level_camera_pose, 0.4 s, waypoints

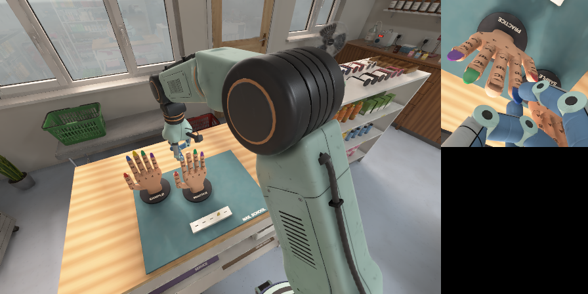R -138 450 445, 0 100 -1, -90 0 -44, 20, tips 0 28 99, 12 7 147, -11 7 147. Base. Camera 712, 0 68 73, 100 0 0
R466613361500600499410500456020t500500500i500500500m500500500 B500500500

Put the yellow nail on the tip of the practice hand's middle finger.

R466613361500600499410500456025t500499499i503502500m497501500
